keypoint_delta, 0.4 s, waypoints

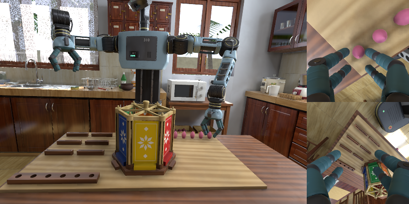R -396 4 717, 11 99 -12, 72 0 69, 60, tips 19 -38 131, 19 38 131, -19 38 131, -19 -38 131. L 317 311 761, -4 100 -6, -81 0 59, 27, tips 19 20 131, 19 -23 131, -19 -21 131, -19 23 131. Base. Camera 347, 1 20 98, 100 -4 0

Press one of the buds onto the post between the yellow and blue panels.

R500500500497500497503500503t500499500i500501500m500501500r500499500 L499501501507500496492500506t500497500i500508500m500506500r500493500 B500500500
